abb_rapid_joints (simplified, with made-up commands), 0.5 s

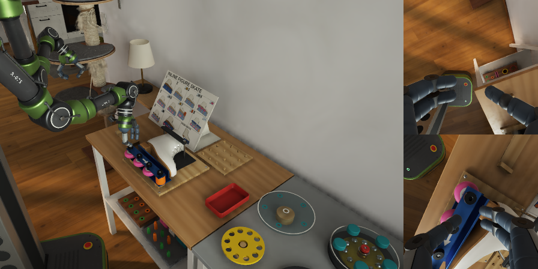R joints -42 19 68 -10 -112 -18, 454 93 148, 15 18 -97, 50 83 23, 28, tips 0 -23 145, 12 22 147, -12 22 147. L joints 82 2 106 41 -101 104, 204 601 249, 0 0 -100, 100 -7 0, 38, tips 0 28 129, 12 -27 131, -12 -27 130. Torso joints 837. Base. Camera 406 -1079 960, 25 79 -56, 96 -28 3
T_ROB_R: MoveAbsJ [-41.6,19.5,67.5,-10.0,-111.9,-18.1], v10, fine, tool0;
T_ROB_R: g_MoveTo 27.5;
T_ROB_R: Set_thumb [0.0,-22.6,145.4];
T_ROB_R: Set_index [11.5,21.6,146.6];
T_ROB_R: Set_middle [-11.5,22.3,146.8];
T_ROB_L: MoveAbsJ [82.4,1.8,105.8,41.0,-101.1,104.3], v10, fine, tool0;
T_ROB_L: g_MoveTo 38.5;
T_ROB_L: Set_thumb [0.0,28.3,129.4];
T_ROB_L: Set_index [11.5,-27.5,130.8];
T_ROB_L: Set_middle [-11.5,-27.1,130.5];
Set_torso [837.0];
Set_base [0.0,0.0,0.0];

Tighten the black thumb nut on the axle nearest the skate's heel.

T_ROB_R: MoveAbsJ [-48.9,20.2,64.6,-35.4,-96.9,-69.2], v300, fine, tool0;
T_ROB_R: g_MoveTo 27.3;
T_ROB_R: Set_thumb [0.0,-22.3,145.4];
T_ROB_R: Set_index [11.5,22.3,146.5];
T_ROB_R: Set_middle [-11.5,22.6,146.7];
T_ROB_L: MoveAbsJ [82.4,1.7,106.0,41.0,-101.2,104.3], v10, fine, tool0;
T_ROB_L: Set_thumb [0.0,27.6,129.1];
T_ROB_L: Set_index [11.5,-27.0,130.7];
T_ROB_L: Set_middle [-11.5,-27.2,130.4];
Set_base [0.1,0.1,0.0];
